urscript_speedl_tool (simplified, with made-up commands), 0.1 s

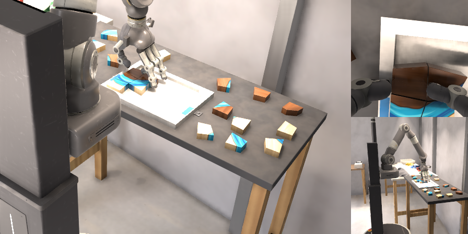R -59 883 1464, 2 100 5, 86 1 -52, 45, tips 0 -36 159, 30 95 176, 0 33 160, -30 95 177. Base. Camera 926, 5 59 81, 100 -9 0

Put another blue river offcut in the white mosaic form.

speedl(in_tool([0.083, -0.095, -0.048, 0.04, 0.00, -0.82]), a=5)
rq_move(177)
set_thumb([0.000, 0.000, 0.000])
set_index([0.000, 0.032, -0.031])
set_middle([0.000, 0.000, 0.000])
set_ring([0.000, 0.032, -0.021])
set_base([0.000, 0.000, 0.00])
